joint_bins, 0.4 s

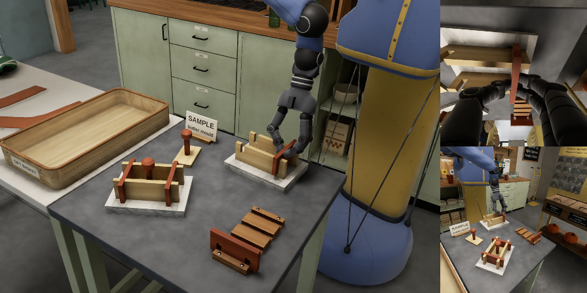R joints 103 16 -118 118 -59 -23 84, 689 57 896, 36 13 -92, -24 97 4, 5, tips 0 -14 175, 15 14 177, -15 14 177. Torso joints 720. Camera 1432 638 1493, -55 -64 -54, -76 64 1

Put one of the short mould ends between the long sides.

125 128 127 127 129 125 126 0 128 128 128 128 128 128 128 128 128 128
